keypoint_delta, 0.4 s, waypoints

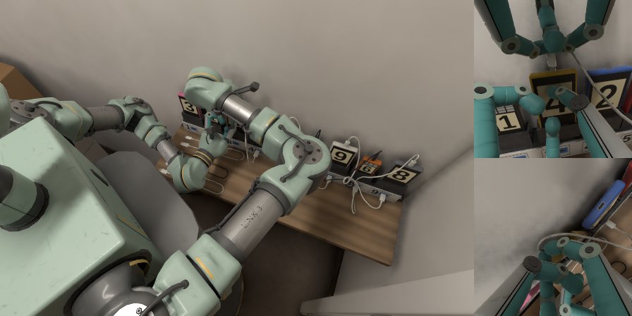R -37 679 560, 26 83 50, -29 56 -77, 17, tips 0 28 101, 7 -8 137, -7 -8 136. L -52 732 540, 51 0 86, 78 -42 -46, 10, tips 0 -1 147, 16 -10 108, -17 -10 109. Base. Camera 1705, -4 88 48, 100 5 0

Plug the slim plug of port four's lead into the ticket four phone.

R500510500494511486502495506t500500500i490508499m508508500 L502500504502498497495502501t500505502i500500501m500500500
